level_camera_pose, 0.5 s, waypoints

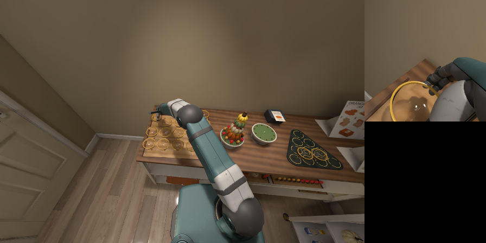R -202 741 663, -31 95 -4, -12 0 99, 73, tips 15 3 125, 21 92 125, 3 90 125. Base. Camera 858, 0 77 64, 100 0 0
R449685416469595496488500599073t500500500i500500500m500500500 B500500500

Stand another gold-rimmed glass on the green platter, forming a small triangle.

R452656416469595497489500599058t501519500i499486500m500494499
